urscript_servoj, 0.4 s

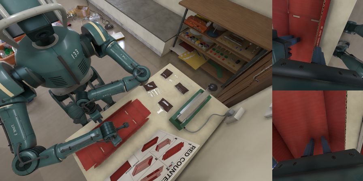R joints 70 19 -84 92 70 -90 -17, 441 -30 15, 1 0 -100, 100 -2 1, 24. L joints 80 8 -97 119 62 -93 20, 317 -33 59, 29 -1 -96, -96 4 -29, 0. Torso joints 357. Base. Camera 597 -31 779, -34 36 -87, 69 73 3
servoj([1.2139, 0.3294, -1.4671, 1.6071, 1.2301, -1.5662, -0.2941]) # right
rq_move(198) # right
servoj([1.3950, 0.1402, -1.6995, 2.0850, 1.0742, -1.6307, 0.3489]) # left
rq_move(255) # left
set_torso([0.357])
set_base([0.000, 0.000, 0.0000])

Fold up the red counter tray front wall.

servoj([1.2012, 0.3282, -1.4781, 1.5988, 1.2276, -1.5592, -0.2977]) # right
rq_move(197) # right
servoj([1.3928, 0.1454, -1.7595, 2.0428, 0.9483, -1.5979, 0.3384]) # left
set_base([0.000, 0.000, 0.0004])
